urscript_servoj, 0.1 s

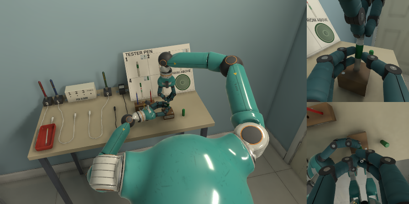R joints 132 45 -95 78 -68 83 -24, 566 -56 127, 0 -1 -100, -13 -99 1, 0, tips 0 -6 145, 12 4 145, -12 6 145. L joints 53 28 -22 98 -89 38 -141, 566 -53 71, 34 -94 -5, -94 -34 0, 8, tips 0 14 145, 12 -11 147, -12 -12 146. Torso joints 389. Base. Camera -361 136 863, 78 -10 -62, -17 -98 -6
servoj([2.3117, 0.7810, -1.6599, 1.3621, -1.1782, 1.4538, -0.4257]) # right
rq_move(255) # right
set_thumb([0.000, -0.006, 0.145]) # right
set_index([0.012, 0.004, 0.145]) # right
set_middle([-0.012, 0.006, 0.145]) # right
servoj([0.9251, 0.4847, -0.3818, 1.7091, -1.5498, 0.6616, -2.4530]) # left
rq_move(238) # left
set_thumb([0.000, 0.014, 0.145]) # left
set_index([0.012, -0.011, 0.147]) # left
set_middle([-0.012, -0.012, 0.146]) # left
set_torso([0.389])
set_base([0.000, 0.000, 0.0000])

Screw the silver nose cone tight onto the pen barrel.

servoj([2.3317, 0.7772, -1.6991, 1.3524, -1.1499, 1.4362, 0.0190]) # right
set_thumb([0.000, -0.001, 0.142]) # right
set_index([0.012, 0.002, 0.144]) # right
set_middle([-0.012, 0.002, 0.144]) # right
servoj([0.9233, 0.4865, -0.3800, 1.7114, -1.5492, 0.6614, -2.4519]) # left
rq_move(255) # left
set_thumb([0.000, -0.001, 0.139]) # left
set_index([0.012, 0.001, 0.141]) # left
set_middle([-0.012, -0.002, 0.142]) # left
set_base([0.000, 0.000, 0.0003])
